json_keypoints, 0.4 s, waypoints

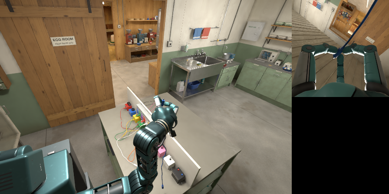R -12 524 1576, -87 49 -7, -50 -87 0, 14, tips 0 -17 136, 13 7 136, -13 7 136. Base. Camera 384 205 1943, -71 42 -56, 49 87 3
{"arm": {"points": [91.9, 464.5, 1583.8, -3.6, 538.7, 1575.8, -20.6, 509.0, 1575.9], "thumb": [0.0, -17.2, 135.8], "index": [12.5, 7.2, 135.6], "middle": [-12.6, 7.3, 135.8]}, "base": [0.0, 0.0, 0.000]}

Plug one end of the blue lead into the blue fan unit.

{"arm": {"points": [93.1, 459.9, 1591.5, -6.0, 528.0, 1586.4, -16.0, 510.7, 1586.5], "thumb": [0.0, -13.4, 133.2], "index": [10.9, 4.2, 134.0], "middle": [-13.3, 5.1, 135.2]}}
